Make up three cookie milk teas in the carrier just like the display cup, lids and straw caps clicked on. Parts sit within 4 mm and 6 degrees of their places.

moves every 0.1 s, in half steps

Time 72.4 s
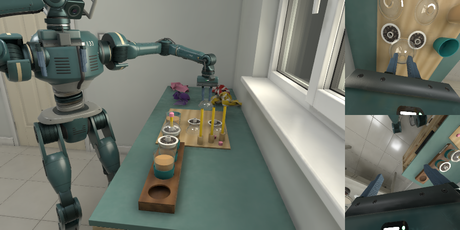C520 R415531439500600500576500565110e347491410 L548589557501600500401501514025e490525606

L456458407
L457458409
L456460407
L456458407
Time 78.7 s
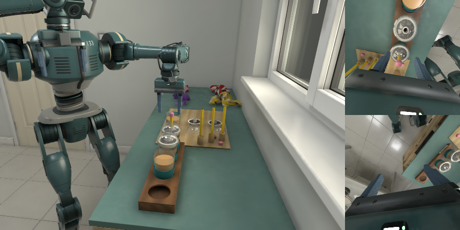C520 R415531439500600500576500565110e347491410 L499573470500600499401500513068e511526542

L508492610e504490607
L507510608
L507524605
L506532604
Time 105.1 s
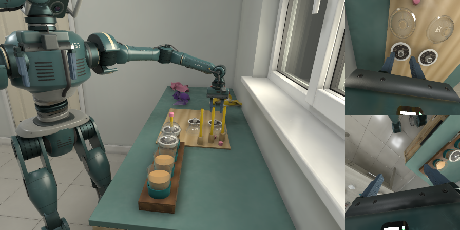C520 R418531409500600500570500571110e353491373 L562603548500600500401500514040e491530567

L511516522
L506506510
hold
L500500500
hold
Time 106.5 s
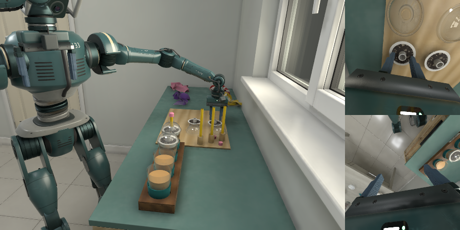C520 R418531409500600500570500571110e354491373 L562616551500600500401500514040e493535563

L500516500
hold
L500502500
L500500500500500500460
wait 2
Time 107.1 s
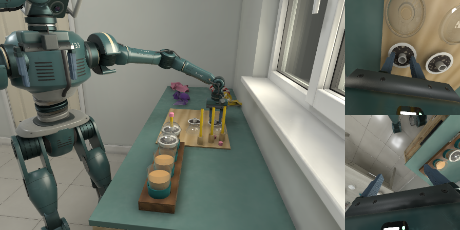C520 R418531409500600500570500571110e354491373 L562618551500600500401500514040e493535562

hold
hold
hold
hold
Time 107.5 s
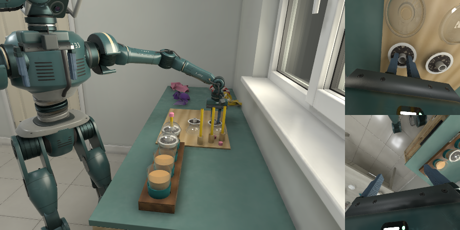C520 R418531409500600500570500571110e354491373 L562618551500600500401500514021e493535562

hold
hold
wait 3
L500486500
L499468498
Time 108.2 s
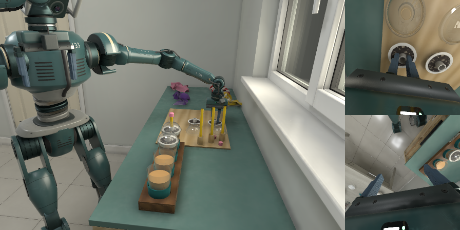C520 R418531409500600500570500571110e354491373 L562617551500600500401500514020e493535563

L493444488
L486428473
L474422453
L462426437
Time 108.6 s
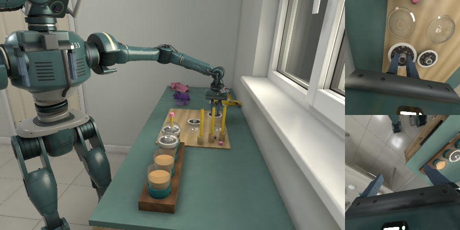C520 R418531409500600500570500571110e354491373 L559603545500600500401500514020e490530569

L458428430
L458432427
L457432425
L457432425
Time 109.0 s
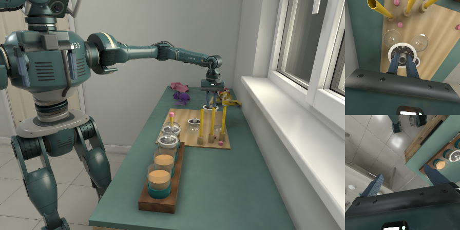C520 R418531409500600500570500571110e354491373 L549587529500600501401500513020e488527572

L458432427
L456432424e516492484
L454442420e518490475
Re497498499 L452456417e521492469
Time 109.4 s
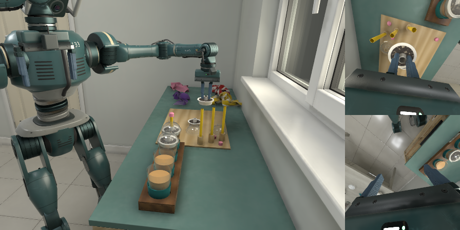C520 R418531409500600500570500571110e354490373 L540572512500600500401500513020e490525568

L449474412e526498461
L446486406e529502455
L446492406e530500449
L446494406e529498443
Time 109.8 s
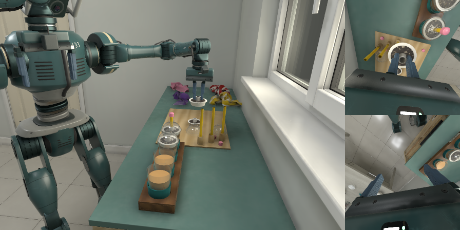C520 R418531409500600500570500571110e353490373 L528568492500600501401500513020e496525559

L445494405e529498436
L444494403e528498430
L446494406e523496426
L446498406e521498422
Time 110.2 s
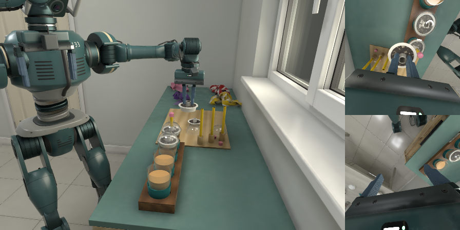C520 R418531409500600500570500571110e353490373 L516567470500600500401500513020e502524543

Re498500501 L445502405e515498416
L446504406
L447502408
L451504415
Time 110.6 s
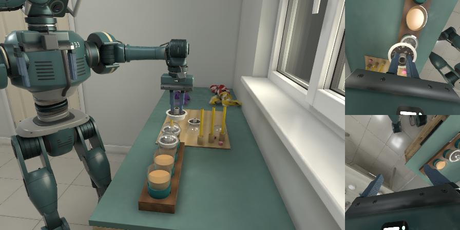C520 R418531409500600500570500571110e353490373 L504567450500600500401500513020e504524524

L458504427
L466504443
L477502462
L486500476
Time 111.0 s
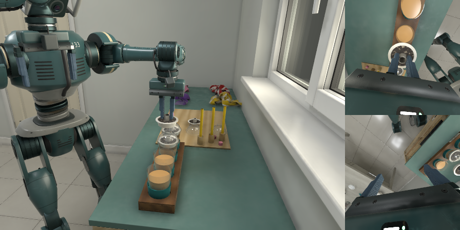C520 R418531409500600500570500571110e353490373 L496568437500600500401500513020e503524511

L493500488
hold
hold
hold
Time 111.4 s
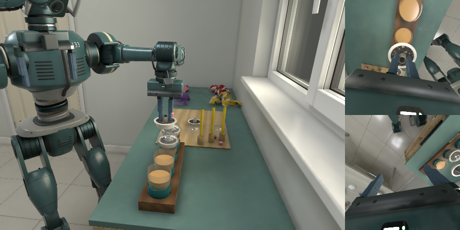C520 R418531409500600500570500571110e353490373 L495568435500600500401500513020e503524509

L500510496
L500524488
L498542478
L499556471
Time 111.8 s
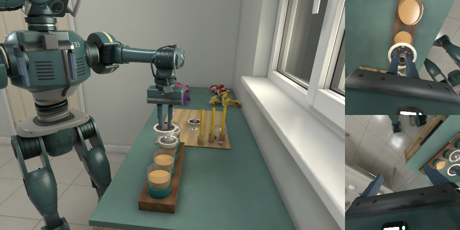C520 R418531409500600500570500571110e353490373 L495575432500600500401500513020e502527507

L498562473
L498564480
L498560489
L500552496
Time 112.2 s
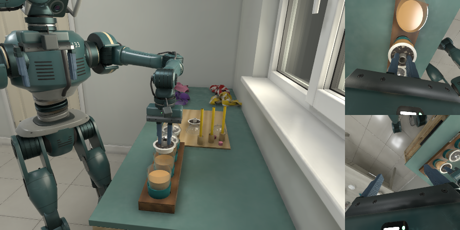C520 R418531409500600500570500571110e353490373 L494588428500600500401500513020e501533503

L500544500
L500534500
L500524500
L500514500
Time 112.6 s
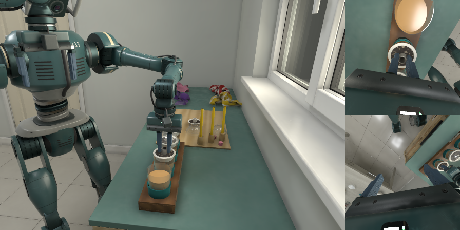C520 R418531409500600500570500571110e353490373 L494595428500600500401500513020e500536503

L500506500
hold
hold
L500504500500500500516
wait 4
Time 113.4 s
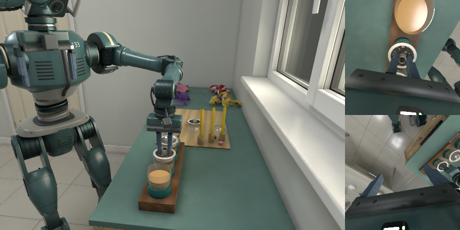C520 R418531409500600500570500571110e353490373 L494596428500600500401500514027e500537503

hold
hold
hold
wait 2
L500486500
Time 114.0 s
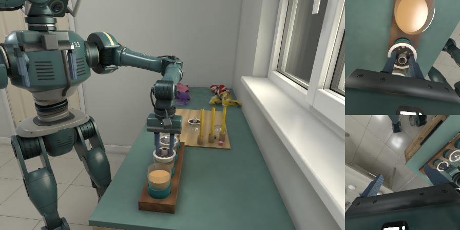C520 R418531409500600500570500571110e353490373 L494596428500600500401500514036e500537503

L500470504
L507452519
L513442537
L519448563
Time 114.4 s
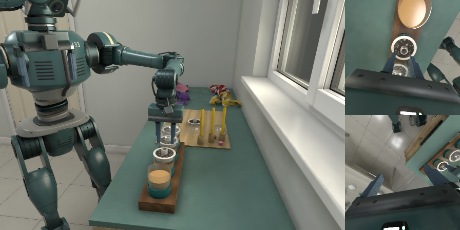C520 R418531409500600500570500571110e353490373 L496586432500600500401500513036e502533507

L525460585502500499504
L529464595e510476590
L530466596
L530468596
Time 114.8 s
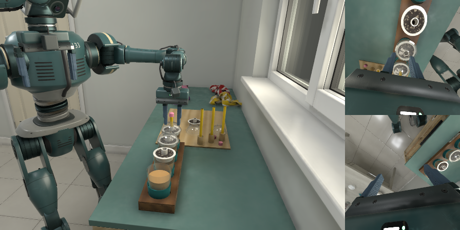C520 R418531409500600500570500571110e353490373 L502578452501600500401501513036e504528527

L530468596
L531476598
L531486598
L531500598
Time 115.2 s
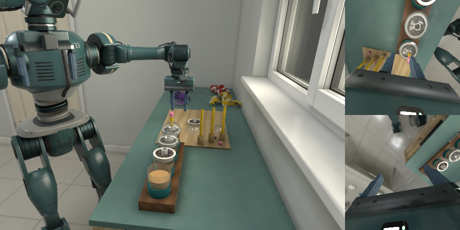C520 R418531409500600500570500571110e353490374 L509572474501600500401501514040e500526548

L531514598
L530528596
L531536594
L530540592
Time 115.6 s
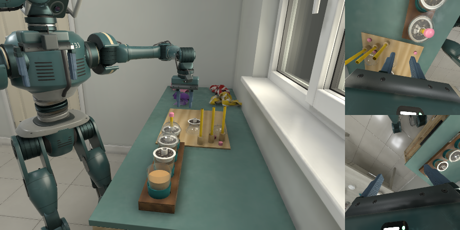C520 R418531409500600500570500571110e353490374 L516578495500600500401500514040e492526566

L527542591
L528542593
L530540592
L530540592
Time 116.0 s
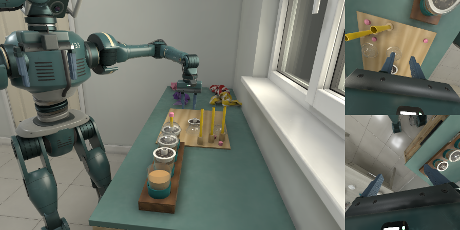C520 R418531409500600500570500571110e353490373 L522587516500600500401500514040e482525579

L530542592
L530540592500498500500
L529540590e472496524
L527538587e478498518
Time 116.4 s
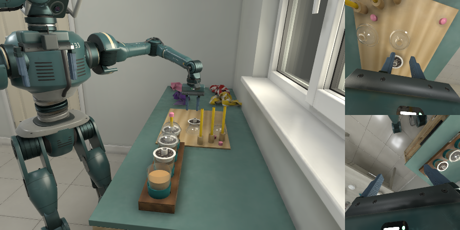C520 R418531409500600500570500571110e353490374 L529596536500600501401500513040e475523585

L525536581e485502514
L522530568e490498506
L519524554e497496502
L511516538500500500500e498502504
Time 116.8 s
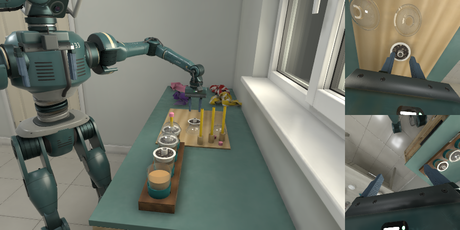C520 R418531409500600500570500571110e353490374 L534603552500600501401500513040e472522587

L507510524e498504501
L504506511e500500500
hold
hold
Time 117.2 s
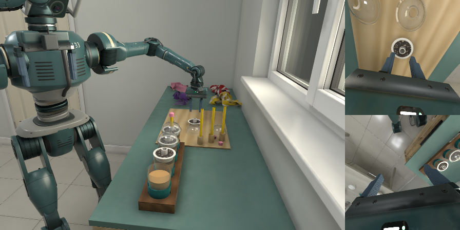C520 R418531409500600500570500571110e353490373 L535605555500600500401500513040e472523587

hold
L500510500
L500522500
L500534500
